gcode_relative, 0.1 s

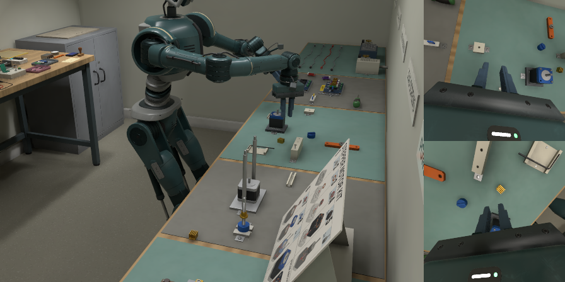R 545 -108 111, 0 0 -100, -83 -56 0, 18. L 473 198 148, 67 -6 -74, -10 -100 0, 26. Base. Camera 820 -1769 714, -30 87 -40, 94 33 0

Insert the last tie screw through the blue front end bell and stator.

T1 G91 G1 X6.7 Y-18.3 Z-0.1 A0.1 B0.0 C5.6 S17.8
